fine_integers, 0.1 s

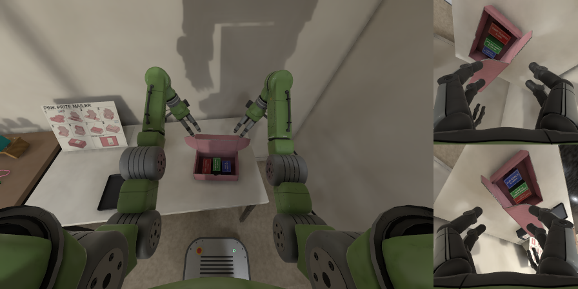R 603 -130 294, 1 35 -94, -81 56 20, 79, tips 18 -48 146, 18 48 147, -18 48 146, -18 -48 147. L 611 123 294, -1 -35 -94, 84 50 -20, 79, tips 18 47 147, 18 -47 147, -18 -47 147, -18 47 147. Base. Head 0 52. Camera 110 0 802, 61 0 -79, 0 -100 0
60300,-13035,29393,-13194,26178,4638,7938,1848,-4757,14626,1842,4780,14691,-1842,4819,14629,-1842,-4763,14674,61075,12318,29415,14235,25801,-4697,7861,1847,4748,14684,1842,-4713,14651,-1842,-4731,14659,-1842,4719,14653,0,0,0,-2,9082

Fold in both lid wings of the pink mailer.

59758,-12899,28675,-13470,26432,4001,7912,1848,-4797,14620,1842,4792,14703,-1842,4799,14633,-1842,-4771,14653,60636,12360,28714,14482,25946,-4107,7867,1847,4772,14684,1842,-4749,14651,-1842,-4767,14658,-1842,4755,14652,-19,-9,0,1,9081
